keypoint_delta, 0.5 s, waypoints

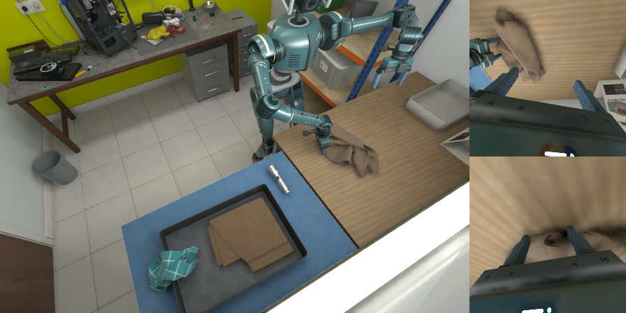R 431 1007 704, 21 98 2, -11 0 99, 74. L 677 704 837, 1 98 -18, 99 1 12, 110. Base. Camera 1021, -4 84 54, 100 4 0

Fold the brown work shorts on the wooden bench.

R501503498496501522499499484 L500500499501500500501500500 B500500500
